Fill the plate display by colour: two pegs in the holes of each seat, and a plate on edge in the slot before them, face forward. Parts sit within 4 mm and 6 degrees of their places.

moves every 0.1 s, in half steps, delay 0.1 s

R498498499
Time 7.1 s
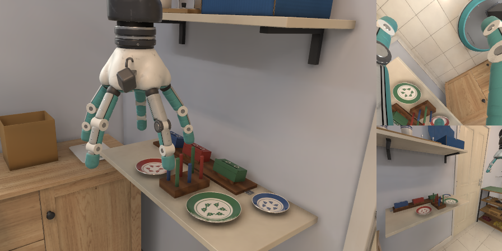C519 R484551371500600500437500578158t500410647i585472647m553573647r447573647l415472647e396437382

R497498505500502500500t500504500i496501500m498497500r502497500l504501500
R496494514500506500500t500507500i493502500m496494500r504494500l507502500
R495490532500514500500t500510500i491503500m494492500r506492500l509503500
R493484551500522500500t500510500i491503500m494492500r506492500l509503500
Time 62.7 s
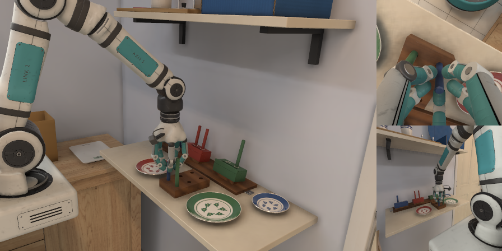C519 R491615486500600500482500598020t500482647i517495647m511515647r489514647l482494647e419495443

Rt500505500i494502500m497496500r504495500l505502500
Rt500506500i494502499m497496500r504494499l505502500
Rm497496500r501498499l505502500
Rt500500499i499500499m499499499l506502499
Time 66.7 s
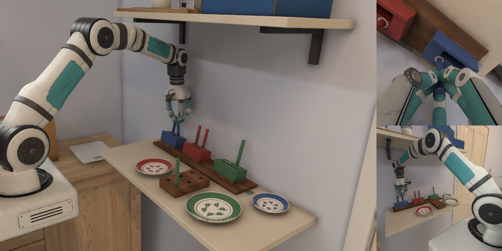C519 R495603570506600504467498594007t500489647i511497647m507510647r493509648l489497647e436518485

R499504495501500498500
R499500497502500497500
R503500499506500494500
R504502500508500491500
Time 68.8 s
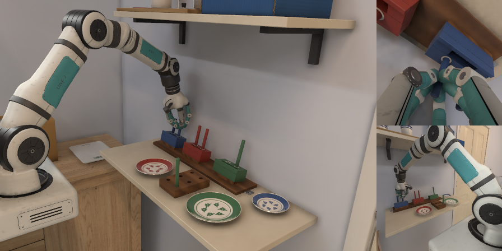C519 R497610571521597516466492594011t500488647i511496646m507511647r491512649l485496648e432513481

Rt500492500i508498500m504505500r496506499l494498499
Rt500490500i512496500m506507500r494507498l492497499
Rt500493499i508497500r496505498l495498499
Rt500497500i504499501m503503501r498502499l498499500
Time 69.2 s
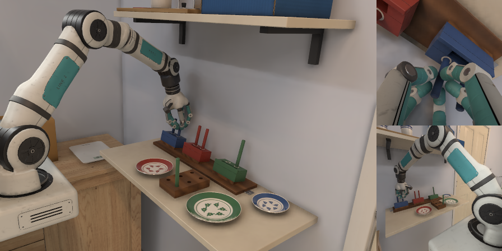C519 R497610571521596516466492594022t500481647i517494646m510515646r488516648l481495647e432513481

hold
R499496497r501499500
R499486497
R499472495
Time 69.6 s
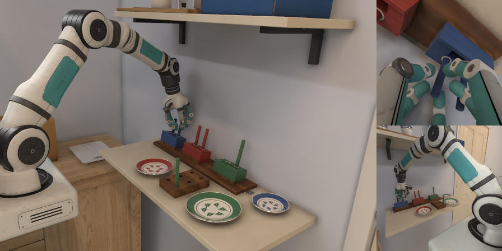C519 R497609571521596516466492594029t500478647i521493647m513518647r487518647l479494647e432513481

R501454482
R503446464499500502500
R505460433497502505500
R508484407494500506500
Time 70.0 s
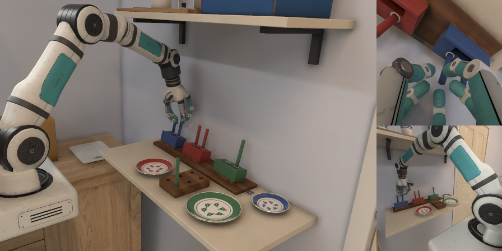C519 R497600567520597515466492594028t500478647i521493647m513518647r487518647l479494647e430510477

R510496392494500506500
R509498391496500507500
R509498391495500509500
R509498391493500508500
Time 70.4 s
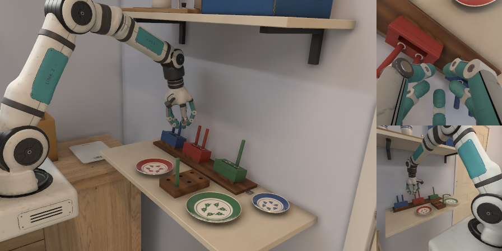C519 R499599547516598513467494594028t500478647i521493647m513518647r487518647l479494647e428503465

R510496392493500508500
R508496393494500506500
R508496393494500506500
R506496392493500508500
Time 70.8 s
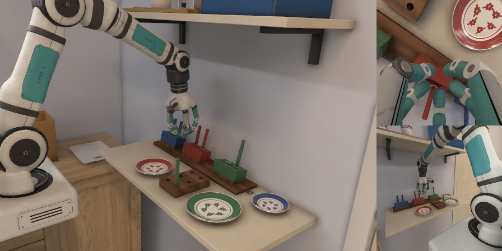C519 R501599525511599509467495594028t500478647i521493647m513518647r487518647l479494647e425498455

R503498393493500508500
R500498393494500506500
R496496393494502506500
R493496394493500508500
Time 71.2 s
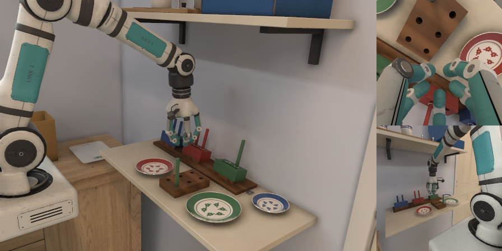C519 R501599499506600505467498594028t500478647i521493647m513518647r487518647l479494647e420495446

R491498402494500506500
R489498412494500506500
R489498436
R491498460498500503500
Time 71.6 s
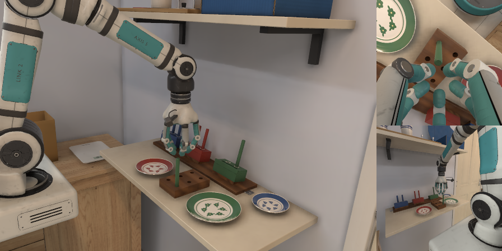C519 R499599479501600501467499594028t500478647i521493647m513518647r487518647l479494647e415494440

R495498481
hold
hold
hold
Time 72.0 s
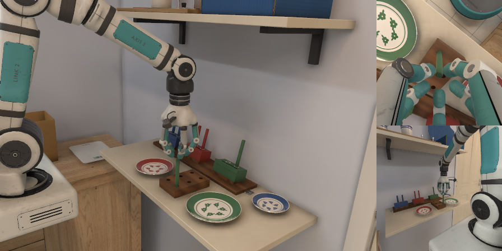C519 R498599476500600501467499594028t500478647i521493647m513518647r487518647l479494647e414493438

R500508500498500499500
R500518500
R498534499
R500546500
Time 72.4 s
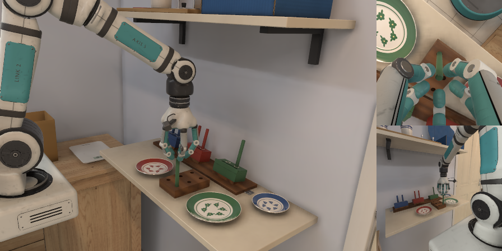C519 R498601476500600500467500594028t500478647i521493647m513518647r487518647l479494647e415493439

R501554498
R499552497
R499540497500500500500
R498526499
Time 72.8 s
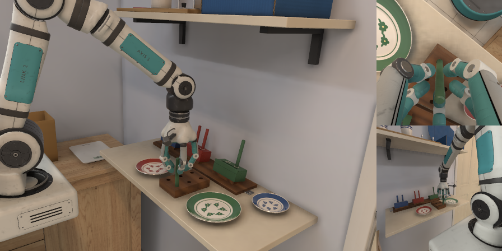C519 R499613476500600500467500594028t500478647i521493647m513518647r487518647l479494647e420494441

R498512499
hold
hold
Rt500502500i498501500m499498500r501499500l502500500
Rt500506500i495502500m497495500r503496500l505501500
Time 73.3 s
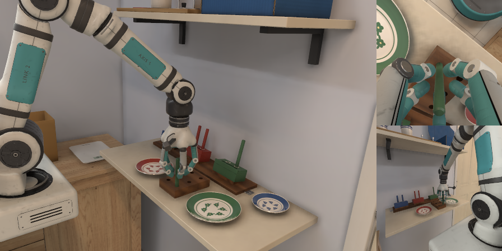C519 R498615476500600500467500594028t500478647i521493647m513518647r487518647l479494647e422495442

R499498497i495502500m497495500
Rt500506500i494502500m496495500r503496500l505502500
Rt500506500i494501500m496495500r503496500l505502500
Rt500506500i494502500m496495500r503496500l505502500
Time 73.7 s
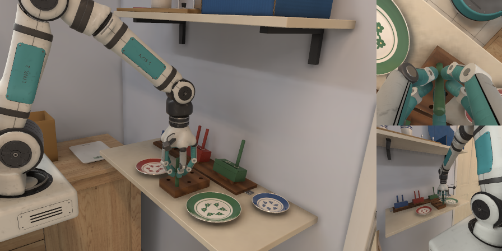C519 R498615476500600500467500594016t500485647i516495647m510513647r490514647l484495647e421495442

Rt500506499i494502499m496495499r503495499l506502499
Rt500501499i494502499m499498499r503495499l506502499
Ri498500499r501499500l506502500
Rt500505497i494502496m496494496r503496497l505501497
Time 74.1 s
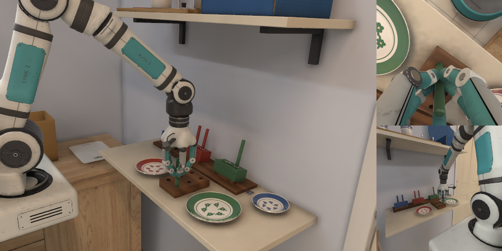C519 R498615476500600500467500594010t500488647i512496648m508511648r492510647l488496648e421495442

Rt500509496i489504493m493490494r506492494l509503494
hold
R499496497
R499486497
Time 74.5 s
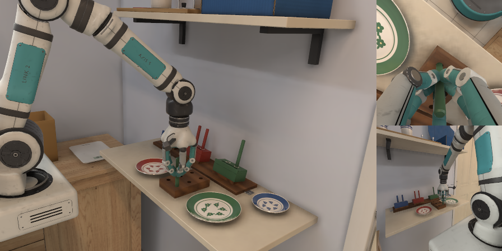C519 R498615476500600500467500594008t500489647i511497647m507510647r493510647l489497647e421495442

R498470499l509502494
R500448500
R505430503
R521426515
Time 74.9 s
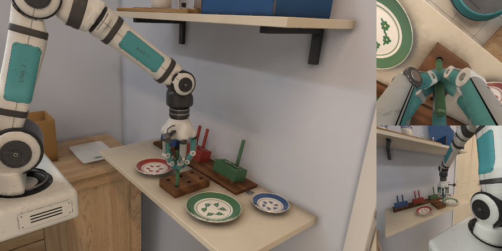C519 R498609476500600500467500594007t500489647i511497647m507510647r493510647l489497647e418494441

R540436531501500498500
R562460548
R576484559502500497500
R584498566504500498500i489504494m493490493r506492494l510502494
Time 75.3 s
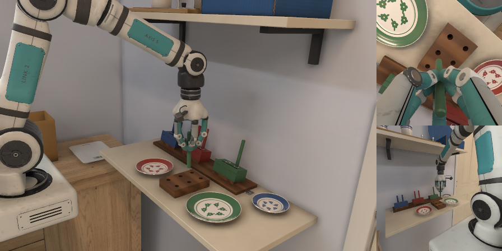C519 R509596484501600500467500594007t500489647i511497647m507510647r493510647l489497646e421495442

R584498566505500496500t500509495i488504492m492488492r507491493l511502493
R583498563505500496500i487504492r508490493l513503493
R582500562503500495500
R576508559503500495500
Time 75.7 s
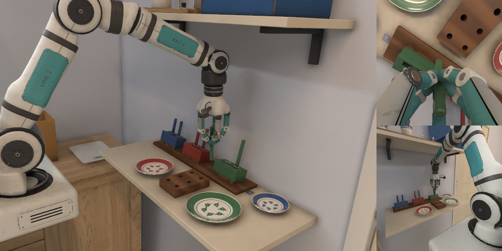C519 R527596499503600502467499594007t500489647i511497647m507510647r493510646l489497646e437502451

R566514553
R547516535
R527514518
R510508506t500508496i489504494m493489493r507492494l511502494
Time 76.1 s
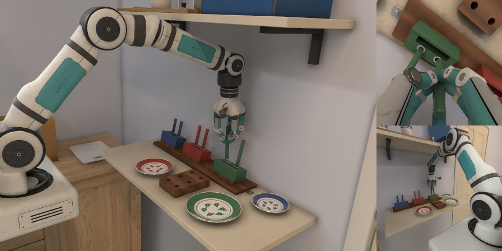C519 R540599509505600503467499594007t500489647i511497647m507510647r493510646l489497647e449511459

Rt500507496i491503495m494491494r506493495l509502494
R499498497501500498500t500507497l509502495
hold
R498500496
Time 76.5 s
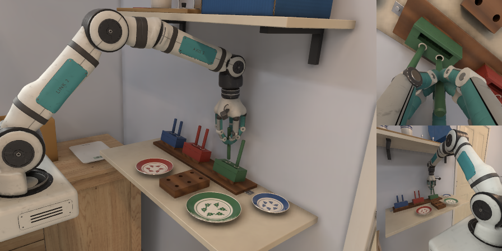C519 R541600509506600504467499594007t500489647i511496647m507510647r493510646l489497647e450512460

R497506498
R495510497
R497514498
R499512497
